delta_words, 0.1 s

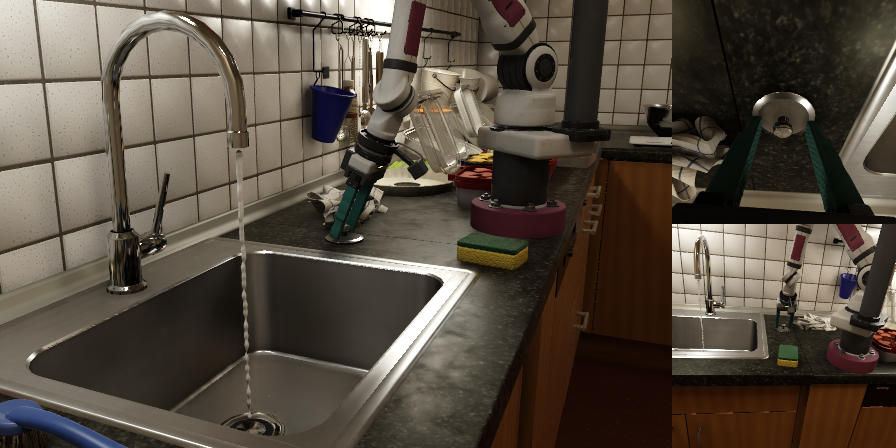R 13 281 1077, -33 93 17, -46 0 -89, 46. Camera 1164, 0 25 97, 100 0 0

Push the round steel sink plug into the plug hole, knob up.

R right 0 tipaway 0 close 40
